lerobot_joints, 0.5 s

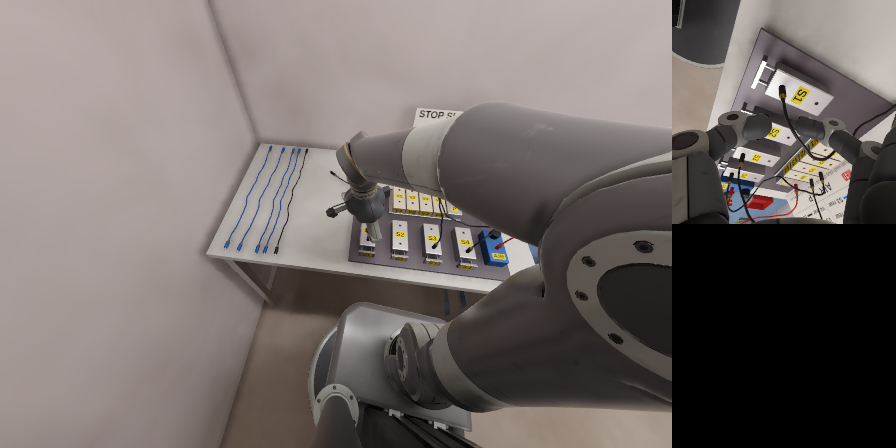R joints -10 -2 23 131 -28 59 -4, 387 160 975, 12 -13 -98, 87 50 3, 23, tips 0 -25 158, 30 123 158, 0 22 160, -30 124 157. Torso joints 691. Base. Head 13 57. Camera 8 172 1547, 53 12 -84, 22 -98 0
{"j1.pos": -10.1, "j2.pos": -2.3, "j3.pos": 23.2, "j4.pos": 131.2, "j5.pos": -27.7, "j6.pos": 58.6, "j7.pos": -4.2, "grip.pos": 15, "thumb_x.pos": 0.0, "thumb_y.pos": -24.5, "thumb_z.pos": 157.7, "index_x.pos": 30.3, "index_y.pos": 123.3, "index_z.pos": 158.2, "middle_x.pos": 0.0, "middle_y.pos": 21.7, "middle_z.pos": 159.9, "ring_x.pos": -30.3, "ring_y.pos": 124.1, "ring_z.pos": 157.4, "t1.pos": 690.8, "forward.pos": 0.0, "left.pos": 0.0, "turn_left.pos": 0.0, "pan.pos": 12.6, "tilt.pos": 57.1}

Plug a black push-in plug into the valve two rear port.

{"j1.pos": -7.8, "j2.pos": 2.1, "j3.pos": 20.1, "j4.pos": 116.6, "j5.pos": -21.6, "j6.pos": 69.0, "j7.pos": -7.2, "grip.pos": 15, "thumb_x.pos": 0.0, "thumb_y.pos": -24.8, "thumb_z.pos": 157.5, "index_x.pos": 30.3, "index_y.pos": 125.4, "index_z.pos": 156.0, "middle_x.pos": 0.0, "middle_y.pos": 21.1, "middle_z.pos": 159.8, "ring_x.pos": -30.3, "ring_y.pos": 124.3, "ring_z.pos": 157.4, "t1.pos": 690.7, "forward.pos": 0.1, "left.pos": 0.0, "turn_left.pos": 0.0, "pan.pos": 12.6, "tilt.pos": 57.1}
